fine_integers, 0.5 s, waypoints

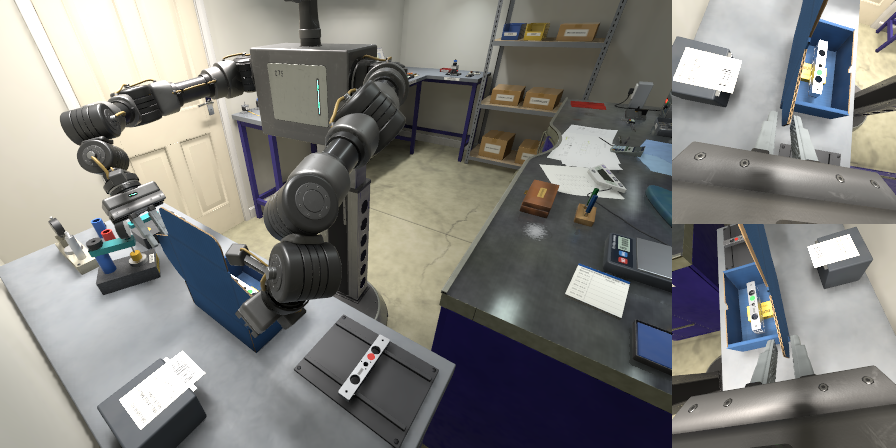R 656 -14 187, 6 64 -77, 99 -10 0, 20. L 688 320 164, -6 -59 -81, -100 10 0, 20. Base. Camera 919 635 597, -69 -45 -56, -53 85 -3
65617,-1378,18653,-19214,-17292,-6967,2030,68773,31963,16450,17589,-19372,5709,1960,0,0,0

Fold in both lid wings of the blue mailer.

65682,-691,17864,-19175,-17328,-6985,30,68703,31439,15750,17597,-19382,5730,0,5,0,0
